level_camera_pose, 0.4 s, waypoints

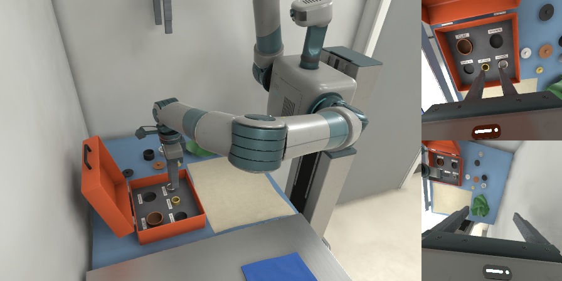R -168 234 1067, 0 100 0, -39 0 92, 128. L -114 641 691, 0 100 0, -32 0 95, 38. Base. Camera 749, 1 57 82, 100 -2 0
R458559517500600500461500592128 L471660423500600500468500595038 B500500500

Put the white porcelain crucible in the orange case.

L464657448500600500468500595043
